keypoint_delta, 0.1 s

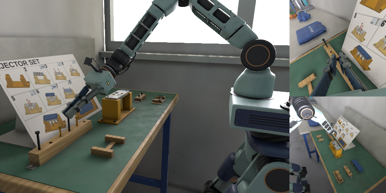R -245 241 685, -55 57 -62, -75 0 66, 11. Base. Camera 346, 0 26 97, 100 -2 0

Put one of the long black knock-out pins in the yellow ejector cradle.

R500494500492501507508501493 B500500500
